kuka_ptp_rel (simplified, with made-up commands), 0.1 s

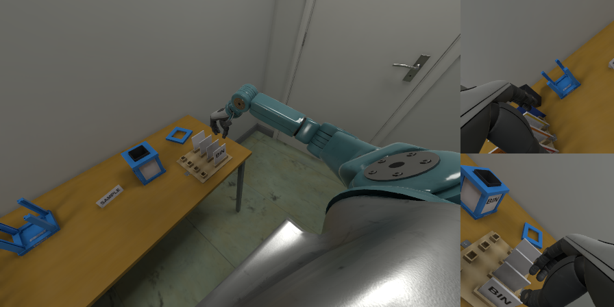R joints 43 49 -30 89 52 -65 10, 569 -360 193, 0 0 -100, 99 17 0, 25, tips 15 27 124, 21 66 126, 4 67 125. L joints 20 42 5 129 31 -105 35, 437 374 273, 0 0 -100, -95 -31 0, 96, tips 15 12 123, 21 -106 124, 4 -106 125. Torso joints 339. Base. Head -39 47. Camera 119 -50 654, 53 -43 -73, -63 -78 0

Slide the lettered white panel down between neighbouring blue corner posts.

R: PTP_REL {A1 -0.27, A2 -0.18, A3 -0.09, A4 -0.28, A5 -0.20, A6 0.46, A7 -0.09}
